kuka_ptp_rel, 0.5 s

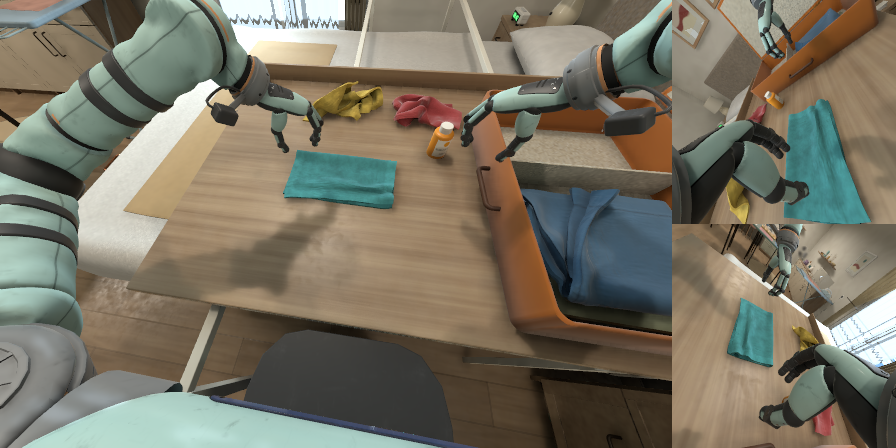R joints 102 84 -78 114 126 -61 12, 494 -181 163, 0 1 -100, 57 82 0, 44, tips 13 11 105, 18 67 105, 3 67 105. L joints 71 63 -37 111 115 -88 26, 503 140 134, 0 1 -100, -50 86 0, 44, tips 13 -11 104, 18 -67 106, 4 -68 106. Torso joints 191. Base. Head 9 49. Camera 167 11 425, 50 10 -86, 15 -99 -3

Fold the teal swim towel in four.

R: PTP_REL {A1 -0.09, A2 0.06, A3 0.03, A4 0.01, A5 0.03, A6 0.02, A7 -0.09}
R: GRIP(43.9)
L: PTP_REL {A1 5.31, A2 -9.17, A3 -4.31, A4 -6.59, A5 0.40, A6 -2.67, A7 -4.22}
L: GRIP(43.8)
